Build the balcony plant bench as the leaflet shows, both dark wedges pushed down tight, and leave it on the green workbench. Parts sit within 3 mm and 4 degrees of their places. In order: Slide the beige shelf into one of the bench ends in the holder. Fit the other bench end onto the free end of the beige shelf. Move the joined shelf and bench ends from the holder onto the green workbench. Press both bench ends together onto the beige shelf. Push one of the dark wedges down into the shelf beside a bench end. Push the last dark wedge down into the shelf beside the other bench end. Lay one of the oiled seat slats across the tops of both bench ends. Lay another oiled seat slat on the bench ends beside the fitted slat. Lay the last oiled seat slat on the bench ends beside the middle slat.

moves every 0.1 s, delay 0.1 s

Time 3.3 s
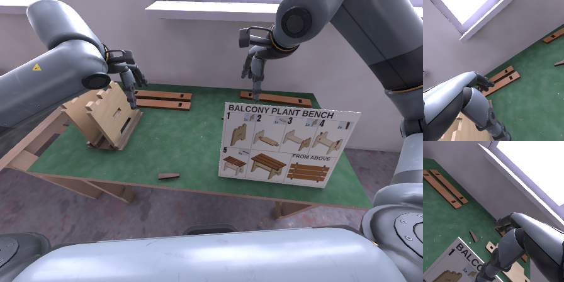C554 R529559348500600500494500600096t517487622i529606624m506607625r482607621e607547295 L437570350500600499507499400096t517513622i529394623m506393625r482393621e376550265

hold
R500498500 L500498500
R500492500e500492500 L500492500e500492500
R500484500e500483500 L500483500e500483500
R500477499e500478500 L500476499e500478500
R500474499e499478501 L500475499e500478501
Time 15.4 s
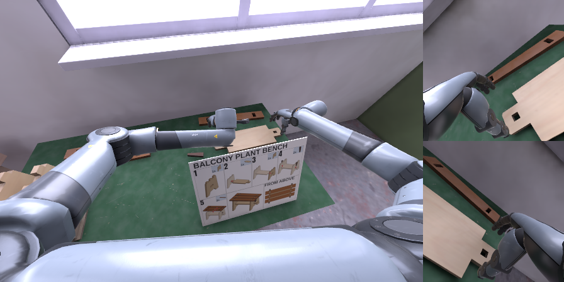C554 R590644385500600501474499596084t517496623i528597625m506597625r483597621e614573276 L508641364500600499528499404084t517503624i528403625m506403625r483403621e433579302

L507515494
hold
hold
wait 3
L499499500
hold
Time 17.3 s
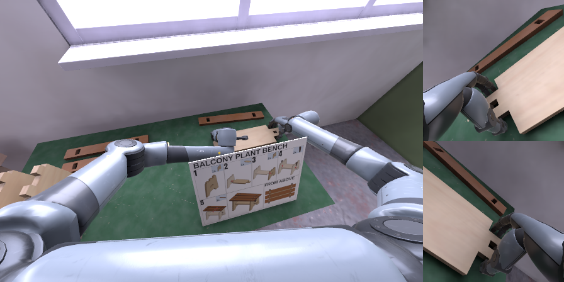C554 R592659386501600501473500596068t517505624i527589625m506591625r484590621e610580279 L510660362501600498528498404067t517494624i527411625m506409625r484410621e439586299

Rt500508500i500495500m500495500r501493500 Lt500494500i500505500m500505500r501507500
Rt501517498i499490499m500492499 Lt501485498i499510499m500508499r501508500
Rt502530495i499483499m500489499r501494500 Lt502472495i499517498m500511498r501507500
Rt502526495i499486499m500492499 Lt502475495i499515498m500509499
Rt502528493i498480497m500489498r500495500 Lt502472493i498520497m500511499r500505500
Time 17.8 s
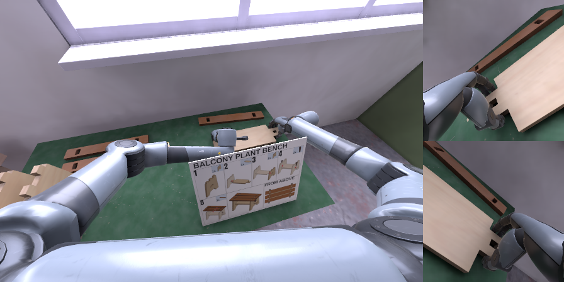C554 R592659386501600500473500596050t517515624i527582625m506583624r484583621e610580279 L510660362501600499528498404050t517485624i527418625m506418624r484417621e439586299

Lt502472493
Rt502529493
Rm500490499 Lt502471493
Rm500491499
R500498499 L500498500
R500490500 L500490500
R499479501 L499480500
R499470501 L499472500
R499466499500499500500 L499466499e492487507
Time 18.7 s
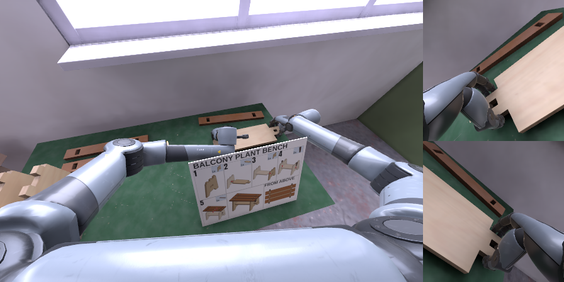C555 R592654386501600501473500596050t517515624i527581625m506582625r484582621e612577278 L510654362501600499528498404050t516485624i527419625m506418625r484418621e436584300

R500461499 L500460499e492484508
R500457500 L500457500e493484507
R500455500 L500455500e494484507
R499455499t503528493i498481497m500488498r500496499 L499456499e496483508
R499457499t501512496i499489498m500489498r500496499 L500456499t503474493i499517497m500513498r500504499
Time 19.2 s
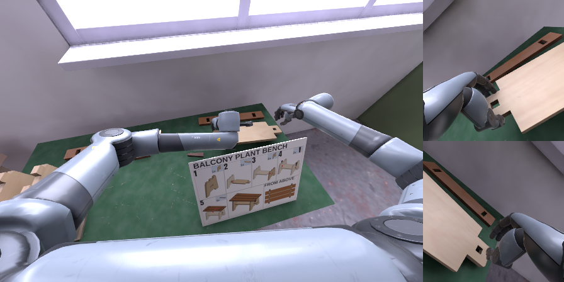C554 R592632386501600501472499596011t519541618i525564622m506573623r485579621e617566276 L510633362501600499528499404023t518467620i525432623m506425624r484420621e432576304

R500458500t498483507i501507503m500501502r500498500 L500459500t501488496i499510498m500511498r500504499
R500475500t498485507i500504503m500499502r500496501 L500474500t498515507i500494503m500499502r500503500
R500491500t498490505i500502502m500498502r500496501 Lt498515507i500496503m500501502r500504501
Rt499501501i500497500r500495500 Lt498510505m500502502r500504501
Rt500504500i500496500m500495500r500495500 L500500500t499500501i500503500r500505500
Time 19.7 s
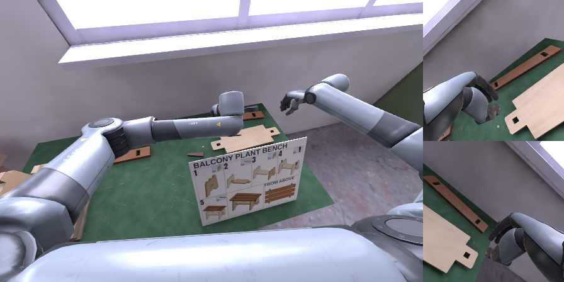C554 R592618386501600501472500596016t517532623i525563624m506567625r485572621e619561275 L510619363501600499528498404016t517467623i525436624m506432624r485426621e432572306

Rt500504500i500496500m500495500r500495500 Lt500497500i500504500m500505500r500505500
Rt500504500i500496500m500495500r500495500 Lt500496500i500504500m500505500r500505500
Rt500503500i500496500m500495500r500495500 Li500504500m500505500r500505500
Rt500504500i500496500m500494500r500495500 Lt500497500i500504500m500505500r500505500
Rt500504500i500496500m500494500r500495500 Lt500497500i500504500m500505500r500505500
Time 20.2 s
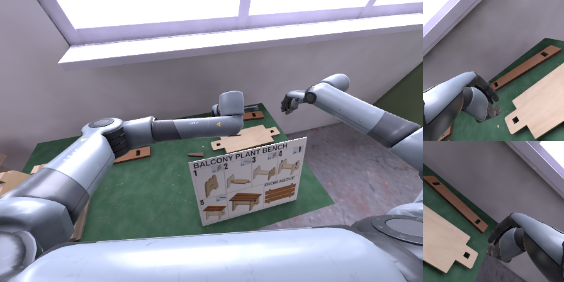C554 R592618386500600501472500596004t517538623i524557625m506559625r486565621e619561275 L510619362501600499528498404006t517463623i524442624m506440625r486434621e432572306

Rt500504500i500495500m500494500r500495500 Lt500497500i500504500m500506500r500505500
R499502500t500494500i500504500m500503500r500497500 L500502500t500506500i500495500m500496499r500502500
R498509500t500488500i501511501m500511500r500504500 L499509499t500512500i501488500m500489499r500495500
R497516500t500483500i501516500m500513500r499511500 L498517499t500517500i501485500m500488499r499491500
R497520500t500482500i501515500m500513500 L497520499500499500500t500518500i502483500m500484500r499486500
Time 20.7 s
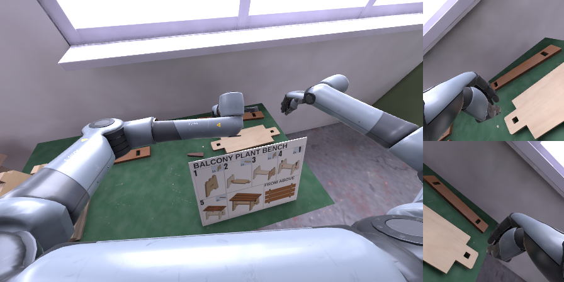C554 R591621386500600500472500596012t517533624i525562625m506561625r486562621e618563276 L510621362501600499528498404016t517469623i525437624m506437624r486435621e432574305

R497520500t500482500i502517500m500514500r499512500 L497520499t500518500i502482500m500482501r498483500
R496520500501499500500t500482500i502518500m500516500r499516500 L497520499t500518500i502482500m500481501r499486500
R496520500t500484500i502516500m500519500r499514501 L498519499501499500500t500514500i501486500m500485500r499486500
R497520500r499514500 L497520498
R497519501 L498520498e499505497
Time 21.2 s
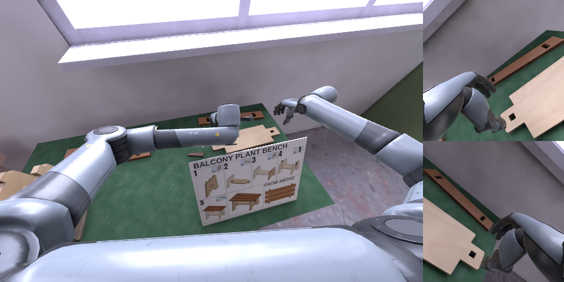C554 R589632386500600501471499596065t517506624i527588625m506587625r484584622e616569276 L509632362500600499529499404068t517495624i527411625m506411625r484412621e432578303

R497519501 L498519499
R497520500t500497500i500503500m500503500r500503499 L497520499500499499500t500502500i500498500m500498500r500497500
R498520500501500499500 L498520499t500502500m500498500
R498519500r500502500 L498520499
R499519500 L499520499
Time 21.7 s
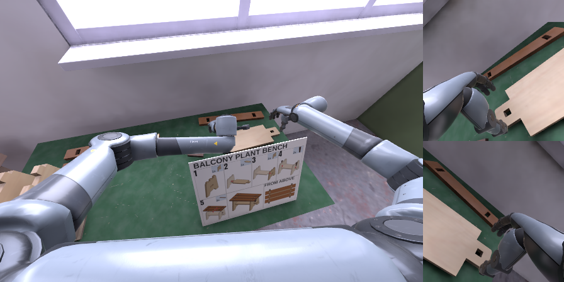C554 R588642386501600502471499596076t517500624i528593625m506593625r483592621e613574277 L508643361501600499530499405075t517499624i528408625m506408624r483407621e432582301

R500520500 L499520500
R500520500 L500519500
R500520500t500502500i500499500m500497500r500497500 L500519500t500496500i500504500m500503500r500502500e505504499
R500517500t500504500i500497500m500496500r500496500 L500518500t500495500i500503500m500502500r500504500
R500516500 L500517500t501487500i499507500m500504500
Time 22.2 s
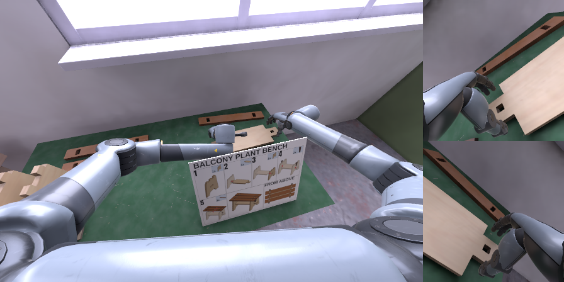C554 R588653386501600502471499596074t517501624i528592625m506591625r483592621e610579279 L507654361501600499530499405072t517497624i528410625m506409624r483408621e434585299

R500516500t500499500i500501500m500500499 L500516500t500497500i500503500m500501500
R500514500t500506500i500498500m500498499 L500513500t500502500i500499500m500501500
R500508500t500501500i500499500m500499500 L499508500t500505500
Rt500504500m500498500
Rt501513500i500495500m500497500
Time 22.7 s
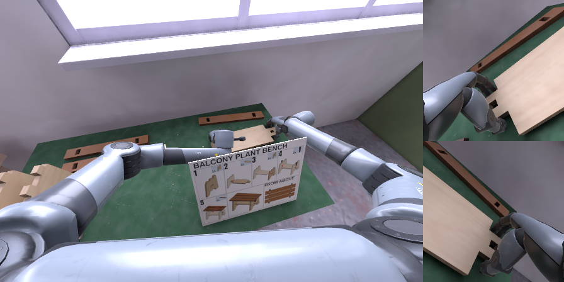C554 R588659387502600502471499596069t517504624i527590625m506588624r484590621e608582280 L507660361501600500530499405067t517494624i527411625m506411624r484411621e436587298

Rt501518500i499491500m500494500r501494500 Lt500497500i500504500m500503501r500503500
Rt502528497i499486499m500491499r501493500 Lt500495500i499505500m500505501r500504500
Rt502530495i499485499m500489499r501492500 Lt500495500i499505500r500504500
Rt502529493i499484497m500488498r501493500 Lt500495500i500505500m500505500r500504500
Rt502529493i499483497m500487498r500496499 Lt500496500i500505500m500505500r500505500
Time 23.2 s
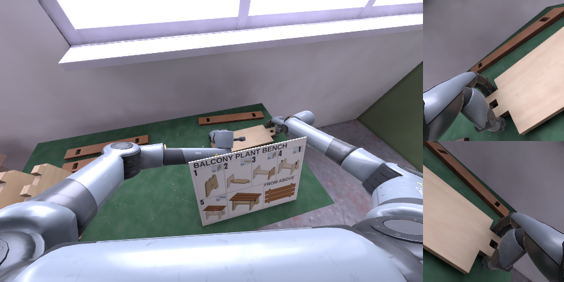C554 R588659387502600501471499596051t517515624i527582625m506582624r484583621e608582280 L507660361501600500530500405059t517491624i527416625m506413625r484415621e436587299

Rt503530493r500496499 Lt500501500i500505500m500505500r500505500
Li500505500m500505500r500505500
Ri499485498m500489498 Li500499500m500505500r500505500
Li500499500m500505500r500505500
L501502499m500505500r500500499
Lm500505500
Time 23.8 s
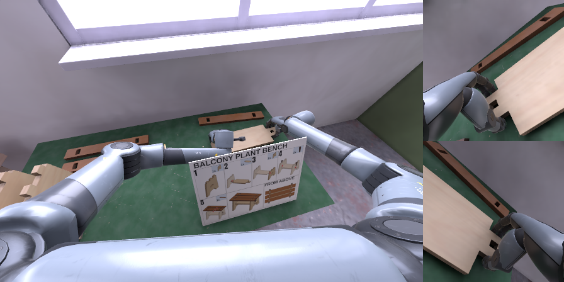C554 R588659387502600501471499596050t517514624i527580625m506581624r484581621e608582280 L507660361501600500530500405056t517492624i527420625m506419625r485422622e436587298

Lm500505500
Lt500499500m500500501
Lt500487499i499507499m500503499r500501500
Lt501475497i499513499m500506499r500503500
Lt502469495i499516498m500510498r500504500
Li499516497r500505500
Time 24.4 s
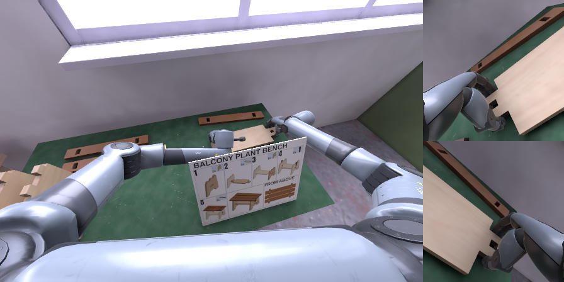C554 R588659387502600501471499596050t517514624i527580625m506581624r484581621e608582280 L507660361501600500530499405050t517488624i526422625m506421624r485421621e436587298

Lt503469494i499518497m500512498
hold
Lr500505499
hold
R500501500 L500501500500500500500
R500495500 L500495500
R500489500500500500500 L500489500
R499484500 L500484500
R499483499 L500483499
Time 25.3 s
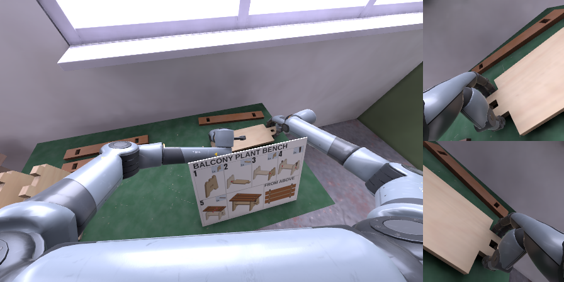C555 R588656386502600501471500596050t517514624i527580625m506581624r484582621e609580278 L507657361501600499530499405050t517489624i526422625m506422625r485421621e434586298

R500483499 L500483499e496492504
R499485500 L500485500
R500491500 L500492500
L500497500
hold
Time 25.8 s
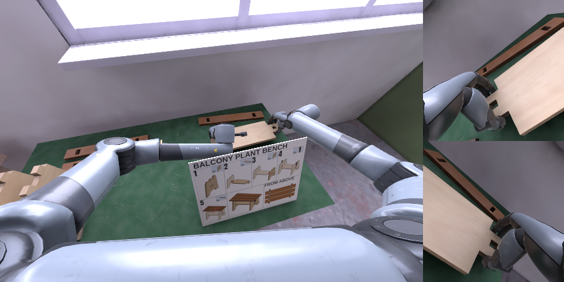C554 R588651386502600501471499596050t517514624i527580625m506581624r484582621e611578278 L507651361501600500530499405050t517489624i526422625m506422625r485421621e433584299

hold
R499484500 L500484500
R500469500 L500469500
R500460499e511479497 L500459499e493485507
R499459498e510478497 L500458498e493484508
R499458499e509479497 L500458499e495484507
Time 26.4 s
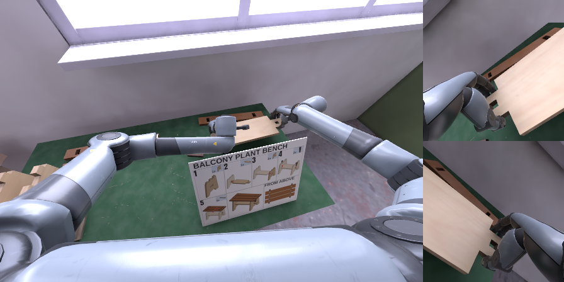C554 R588635386502600502471499596050t517514624i527580625m506581624r484582621e615570277 L507636361501600500530500405050t517489624i526422625m506422625r485421621e430579302

R500458499 L500459500e496485506
R500458499 L500458500e497484506
R499459499 L500458499e498485506
R499458499 L500457499e499484506
R499458499 L500458499e500483506
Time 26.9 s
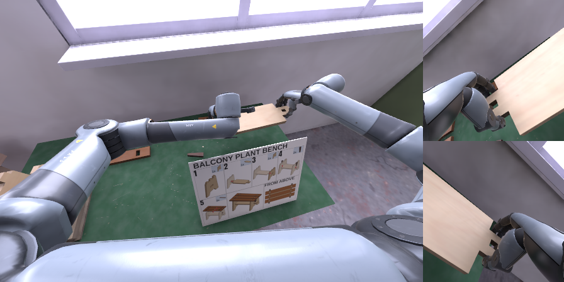C554 R588613386502600502471499596050t517514624i527580625m506581624r484582621e619560275 L507614361501600500530499405050t517489624i526422625m506422625r485421621e428571305

R500458499 L500458499
R499458499 L500458499t504468493
R498459499 L498458500
R495460498500501500500 L494459500500501500500
R487463497500502500500 L485463501500502500500
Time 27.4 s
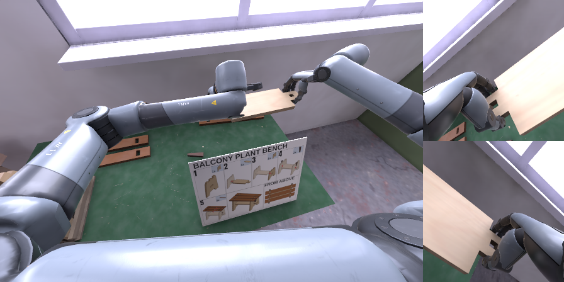C554 R587592386501600502472499596050t517514624i527580625m506581624r484582621e619552276 L506593361501600500529500404050t517489624i526422625m506422625r485422621e428563307

R478468495500503500500 L476468502500503500500e480486498
R469477493500504500500 L467478504500503500500e472489494
R464486492501504500500 L461486505500504500500
R461494491500504500500 L458494505500504500500
R460498491500505500500 L457498505500504500500
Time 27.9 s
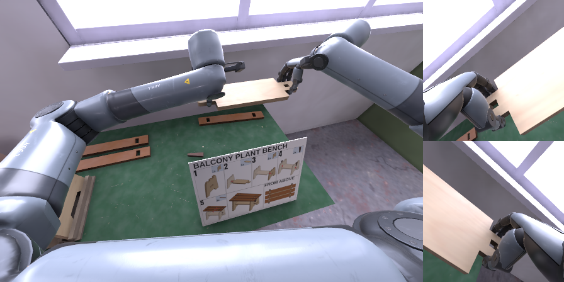C554 R571581382501600502478499598050t517514624i527580625m506581624r484582621e618551279 L489582363501600500522500403050t517489624i526422625m506422625r485422621e413559303

R460499491501505500500 L458500505500505500500
R461499491501505500500 L458499505500505500500
R461498491500505500500 L459499504500504500500e468496478
R461499491500504500500 L459499504500504500500
R460499491500504501500 L458499505500504500500
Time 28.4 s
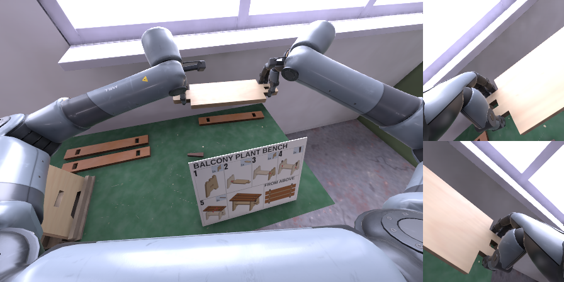C554 R550581377502600502487498599050t517514624i527580625m506581624r484582621e613555287 L466583366501600500513500401050t517489624i526422625m506422625r485422621e396559291

R461499491500505501500e485505519 L459499505500504500500
R465499491501505500500 L463499504500504500500
R471499492501503500500 L469499503500503500500
R483499495500502500500 L482498502
hold
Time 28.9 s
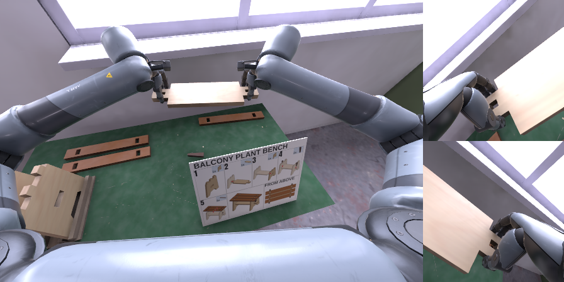C554 R533582374501600502494498600050t517514624i527581625m506581624r484582621e606558295 L449583368502600500506500400050t517489624i526422625m506422625r485422621e387557281

hold
hold
L500499499
hold
hold
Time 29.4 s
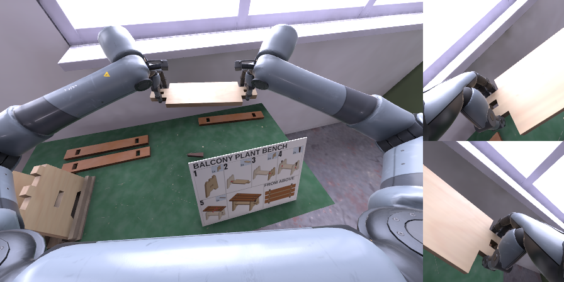C554 R533582374501600502494498600050t517514624i527581625m506581624r484582621e605558295 L449583368502600500506500400050t517489624i526422625m506422625r485422621e386557281

hold
B500500498
B499500492
B497500483
B495500473
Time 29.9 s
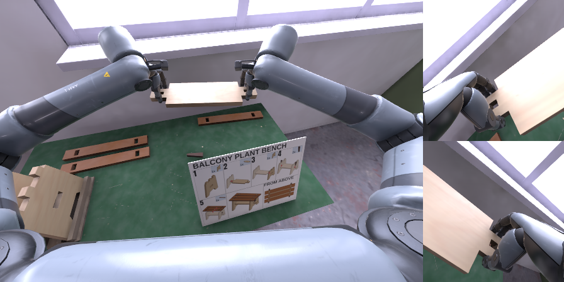C555 R533582374501600502494498600050t517514624i527581625m506581624r484582621e606558295 L449583368502600500506500400050t517489624i526422625m506422625r485422621e387557281

L502498498 B493500464
R503498498 B492500456
L502498499 B491500449
B490501443
R501499499 B489501436
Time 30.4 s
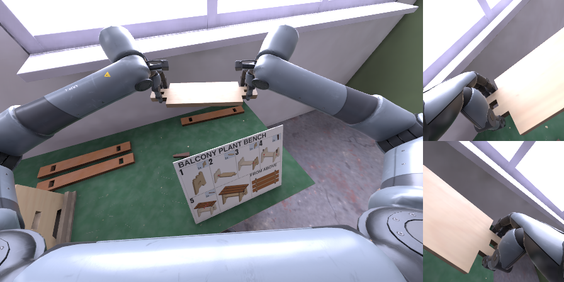C554 R533582374501600502494498600050t517514624i527581625m506581624r484582621e605558295 L449583368502600500506500400050t517489624i526422625m506422625r485422621e386557281

B488501430
L501498499 B486501426
L501498499 B485501422
R501498498 B485501419
B486501418
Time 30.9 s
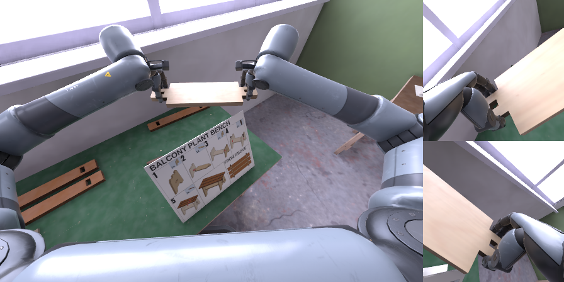C554 R533582374501600502494498600050t517514624i527581625m506581624r484582621e606558295 L449583368502600500506500400050t517489624i526422625m506422625r485422621e386557282

B485501417
B485501416
B485501417
B486501420
B486501423
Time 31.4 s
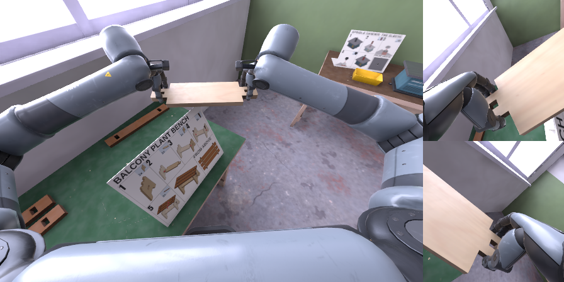C554 R533582374501600502494498600050t517514624i527581625m506581624r484582621e605558295 L449583368501600500506500400050t517489624i526422625m506422625r485422621e386557282

B487501427
B488501433
B489501439
B490501445
B491501452
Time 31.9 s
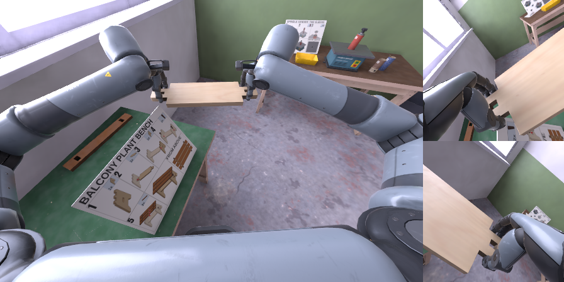C554 R533582374501600502494498600050t517514624i527581625m506581624r484582621e605558295 L449583368501600500506500400050t517489624i526422625m506422625r485422621e386557282

R499499500 L498499499 B492501460
R498499500 B494501468
B496501476
B497501485
R498499500 L498499499 B498501493
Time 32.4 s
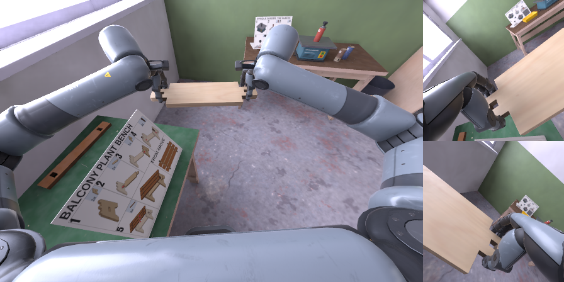C554 R533582374501600502494498600050t517514624i527581625m506581624r484582621e605558295 L449583368501600500506500400050t517489624i526422625m506422625r485422621e386557281

L498499499 B495501499
R499498499 B485501501
B472500501
B460500503
B451500504
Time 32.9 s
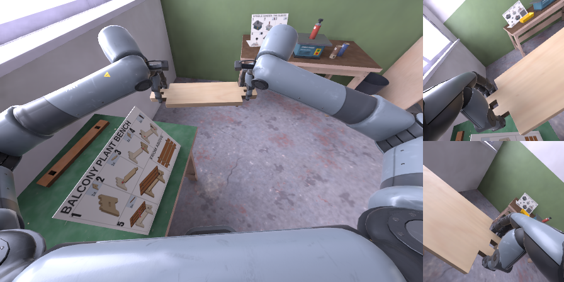C555 R533583373501600501494499600050t517514624i527581625m506581624r484582621e605558294 L449584368502600499506499400050t517489624i526422625m506422625r485422621e386557279

B443500503
B438500503
B436500502
B436500502
B437500502
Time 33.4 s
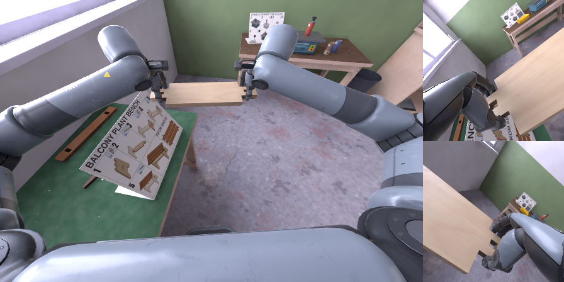C554 R533582374501600502494498600050t517514624i527581625m506581624r484582621e605558295 L449583368502600500506500400050t517489624i526422625m506422625r485422621e386557281

B442500502
Ri499485498m500488497r499497500 B449500502
B458500501
B469500501
B481500501
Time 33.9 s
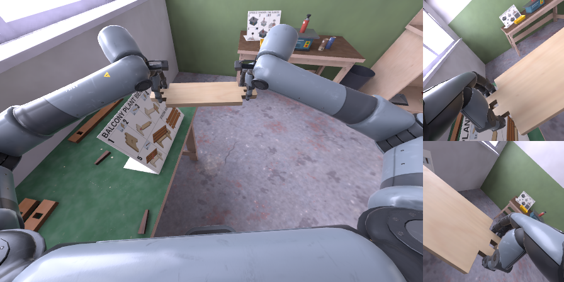C554 R533581374501600502494498600050t517514624i527581625m506581624r484582621e605558296 L449583368502600501506501400050t517489624i526422625m506422625r485422621e386557282

hold
B499500504
B500500509
B500500518
B500500526
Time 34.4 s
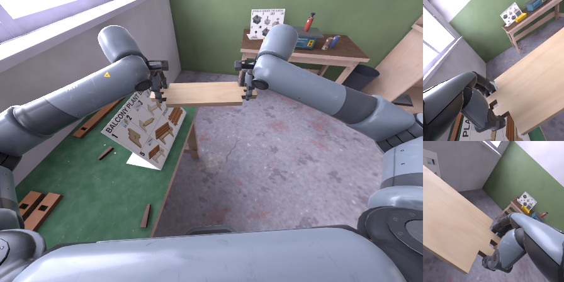C555 R533582374501600502494498600050t517514624i527581625m506581624r484582621e605558295 L449583368501600500506500400050t517489624i526422625m506422625r485422621e386557281

L498497497 B500500534
R498498499 B500500541
L498500500 B500500548
B500500554
R499499499 B500500560
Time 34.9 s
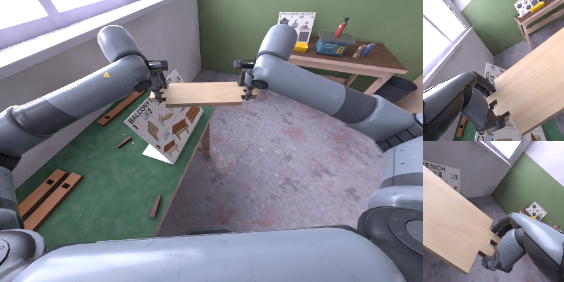C555 R532582374501600502494498600050t517514624i527581625m506581624r484582621e605558295 L449583368502600500507500400050t517489624i526422625m506422625r485422621e386557281

L499498498 B500500565
L498498498 B500500569
B500500574
B500500577
B500500580
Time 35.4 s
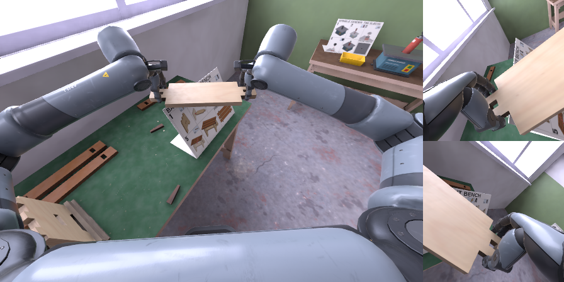C554 R532582374501600502494498600050t517514624i527581625m506581624r484582621e605558296 L448583368502600500507500400050t517489624i526422625m506422625r485422621e386557281

R500498499 B499500583
Ri500485498r499497500 L499498498501499500500 B499500585
L499498498 B500500585
B500500585
B500500585
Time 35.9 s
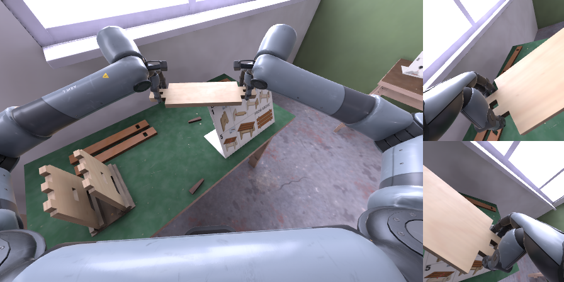C554 R532582374501600502494498600050t517514624i527581625m506581624r484582621e605558296 L448583368502600501507501400050t517489624i526422625m506422625r485422621e386557280

Ri500485498r499497500 B500500583
Ri500485498r499497500 B500500581
Ri500485498r499497500 B499500578
Ri500485498r499497500 B499500575
Ri500485498r499497500 B500500571
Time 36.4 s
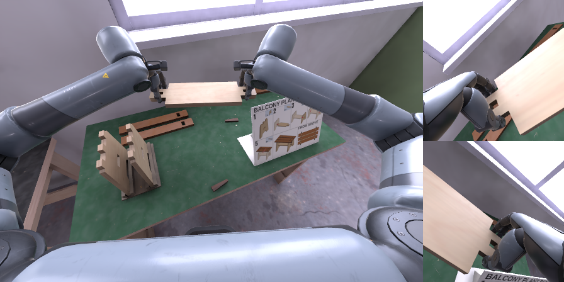C554 R532582374501600502494498600050t517514624i527581625m506581624r484582621e605558296 L448583368502600501507501400050t517489624i526422625m506422625r485422621e386557280

Ri500485498r499497500 B500500565
Ri500485498r499497500 L501499500 B500500560
Ri500485498r499497500 B500500554
Ri500485498r499497500 B500500548
R501498498i500485498r499497500 B499500541
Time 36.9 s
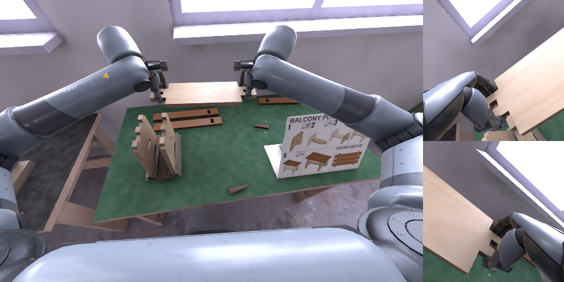C554 R532582374501600502494498600050t517514624i527581625m506581624r484582621e605558296 L448583368502600501507501400050t517489624i526422625m506422625r485422621e386557280

Ri500485498r499497500 B500500535
R502499499i500485498r499497500 L501498499 B500500527
Ri500485498r499497500 B500500519
R502499500i500485498r499497500 L502499500 B500500512
R503498499i500485498r499497500
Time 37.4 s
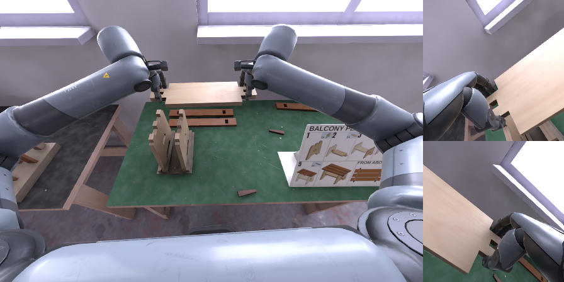C554 R533582374501600502494498600050t517514624i527581625m506581624r484582621e605558296 L449583368502600501507501400050t517489624i526422625m506422625r485422621e386557281

Ri500485498r499497500
R501499499i500485498r499497500
Ri500485498r499497500
R500499499i500485498r499497500
Ri500485498r499497500
Ri500485498r499497500
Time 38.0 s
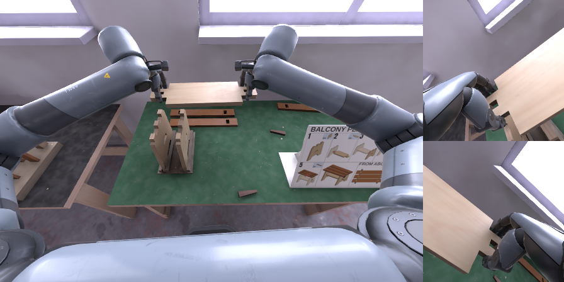C554 R533582374501600502494498600050t517514624i527581625m506581624r484582621e605558295 L449583368502600501507501400050t517489624i526422625m506422625r485422621e386557281

Ri500485498r499497500
Ri500485498r499497500
Ri500485498r499497500
R502498499500500499500i500485498r499497500 L502499498
R515494497500499497500i500485498r499497500 L515503493500498497500
R529490494501497494500i500485498r499497499 L530507487501496494500
R538488492501496493500i500485498r499497499 L540510482501496493500
R541487492501496492500i500485498r499497500 L544510480501496492500
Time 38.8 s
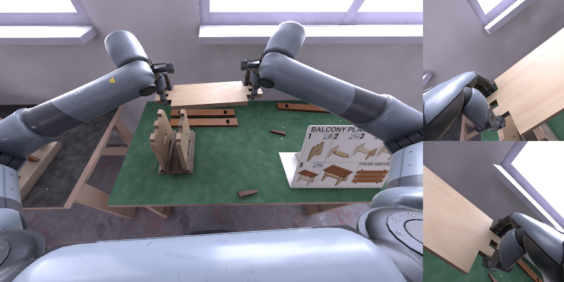C554 R541579372507600503491498600050t517514624i527581625m506581624r484581621e611554290 L458585364507600502510501401050t517489624i526422625m506422625r485421621e389561283

R541487492501496492500i500485498r499497500 L545511481501495492500m500511497r499504500
R539488492500497492500i500485498r499497500 L544512482501495492500
R537491493500497492500i500485498r499497500 L544515482500496492500e518517511
R536497493500496492500i500485498r499497500 L543520482500496492500e519519509
R531509493501496493500i500485498r499497500 L537528485501496493500e517522505
